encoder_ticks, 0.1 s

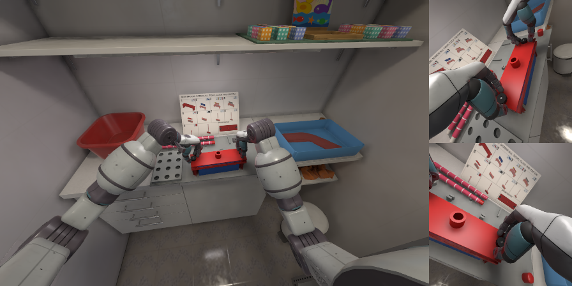R joints 27 18 -8 116 13 -96 15, 643 -231 993, -1 -1 -100, 100 -2 -1, 35, tips 21 30 153, 30 85 154, 6 86 155. L joints 46 30 -42 109 47 -78 7, 635 31 994, -1 0 -100, -71 70 1, 35, tips 21 -30 153, 30 -86 154, 6 -85 154. Torso joints 564. Base. Head -8 42. Camera 116 -10 1551, 74 -10 -67, -14 -99 0
2350,2251,1957,3372,2198,958,2224,35,21,30,153,30,85,154,6,86,155,2573,2392,1567,3292,2582,1162,2125,35,21,-30,153,30,-86,154,6,-85,154,564,0,0,2048,1958,2527

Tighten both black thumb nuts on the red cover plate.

2369,2324,1971,3321,2470,1013,1968,35,21,29,153,30,85,154,6,86,155,2541,2346,1566,3341,2345,1050,2424,35,21,-30,153,30,-86,154,5,-85,154,564,0,0,2048,1958,2527
